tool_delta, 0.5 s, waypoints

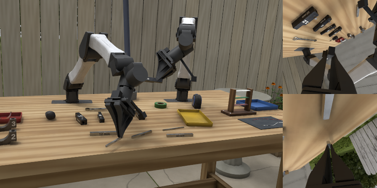R -51 328 859, -17 73 -66, 89 -17 -42, 5. L 82 183 1135, -77 62 -15, -27 -52 -81, 12. Camera 360, 1 21 98, 100 -5 0

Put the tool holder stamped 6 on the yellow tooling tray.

R473469428496500485495 L500500500500500500490
